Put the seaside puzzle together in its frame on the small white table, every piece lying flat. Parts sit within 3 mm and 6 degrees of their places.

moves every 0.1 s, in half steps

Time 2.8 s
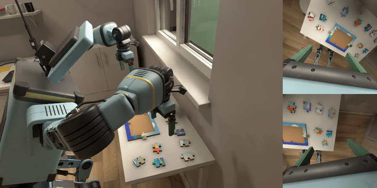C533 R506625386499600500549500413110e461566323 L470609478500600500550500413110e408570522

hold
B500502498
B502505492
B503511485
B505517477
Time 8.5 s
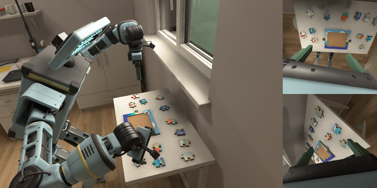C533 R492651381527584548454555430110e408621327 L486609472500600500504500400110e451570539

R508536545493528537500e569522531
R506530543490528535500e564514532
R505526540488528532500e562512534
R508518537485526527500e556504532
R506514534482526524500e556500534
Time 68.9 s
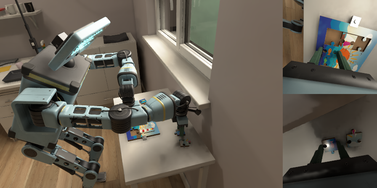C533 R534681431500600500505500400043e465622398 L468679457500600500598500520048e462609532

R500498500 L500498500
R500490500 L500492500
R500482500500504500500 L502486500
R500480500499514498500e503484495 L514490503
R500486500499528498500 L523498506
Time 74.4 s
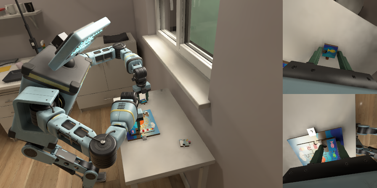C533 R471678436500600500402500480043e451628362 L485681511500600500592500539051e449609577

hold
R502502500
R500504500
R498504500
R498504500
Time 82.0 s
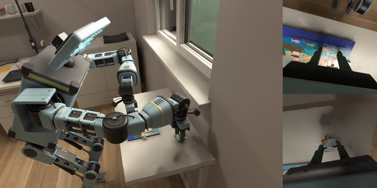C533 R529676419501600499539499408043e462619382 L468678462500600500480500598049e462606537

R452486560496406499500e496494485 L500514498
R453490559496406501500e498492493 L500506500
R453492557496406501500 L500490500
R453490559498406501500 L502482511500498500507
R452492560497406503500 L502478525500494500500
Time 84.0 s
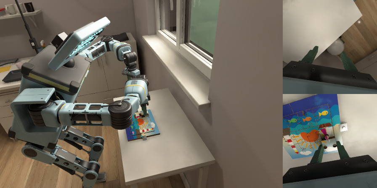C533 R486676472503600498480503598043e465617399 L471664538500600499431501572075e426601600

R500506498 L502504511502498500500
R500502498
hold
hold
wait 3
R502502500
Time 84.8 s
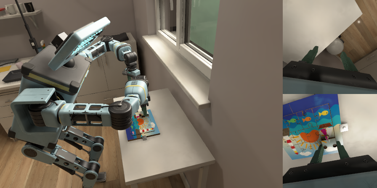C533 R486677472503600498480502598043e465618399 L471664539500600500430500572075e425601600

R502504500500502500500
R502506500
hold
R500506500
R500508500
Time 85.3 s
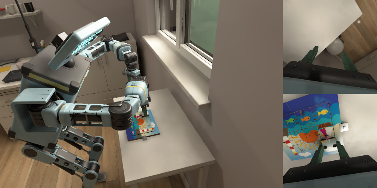C533 R486678472503600498481503598043e465619399 L471664539500600500430500572075e425601600

R500508500502500500500
R500508500503500503500
R500506502
R500504502503498505500
R500502500
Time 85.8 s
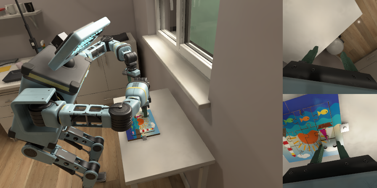C533 R486679472500600500480500598043e465620399 L471664539500600500430500572075e425601600

R502502499
hold
R500502500
hold
R500500500
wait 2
R500500500500500500510
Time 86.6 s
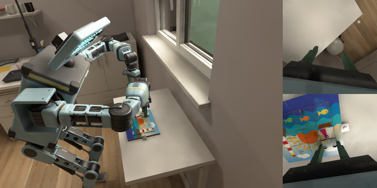C533 R486679472500600500480500598043e465620398 L471664539500600500430500572075e425601600

R500500500500500500506
hold
hold
R500496500
R500488500
R501486494
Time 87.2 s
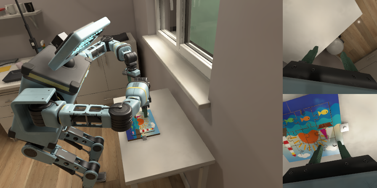C533 R486678472500600500480500598049e465620398 L471664539500600500430500572075e425601600

R503494480
R504502476
R501510486
R501514496
R500514500
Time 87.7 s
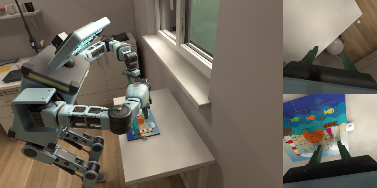C533 R487679469500600500480500598049e464620395 L471664539500600500430500572075e425601600

R500510500e500494498
Re500494498
R500504500
R500492500
R499480496498500500521
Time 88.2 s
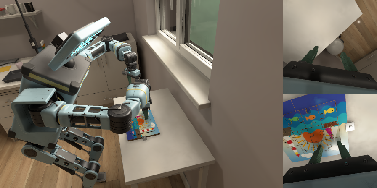C533 R487679468500600500480499598049e465619395 L471664539500600500430500572075e425602600

R500468490
R503452478500502500540
R505428464
R505414456500500500500
R504416458
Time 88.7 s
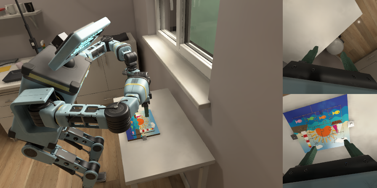C533 R488663461500600500480500598090e464612388 L471664539500600500430500572075e425602600

R504432466
R503454478
R503476488e498480493
R501492496
R500498498
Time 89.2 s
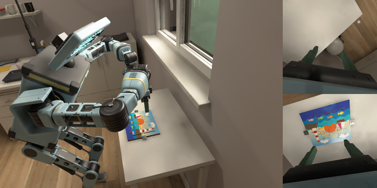C533 R489652456500600500480500598090e463605384 L471664539500600500430500572075e425602600

hold
hold
hold
hold
hold
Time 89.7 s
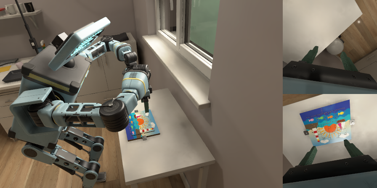C533 R489652456500600500480500598090e463605384 L471664539500600500430500572075e425602600

hold
hold
hold
hold
hold
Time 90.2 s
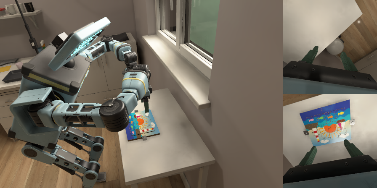C533 R489652456500600500480500598090e463605384 L471664539500600500430500572075e425602600

done
